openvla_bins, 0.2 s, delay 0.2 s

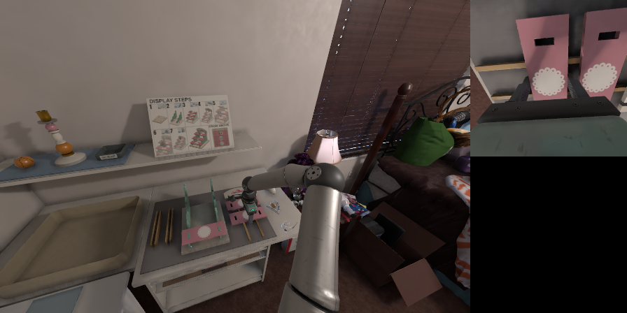R 70 325 864, 0 86 51, -27 -49 83, 69. Camera 743, 0 -86 -51

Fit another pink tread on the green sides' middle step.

126 116 119 128 128 128 137
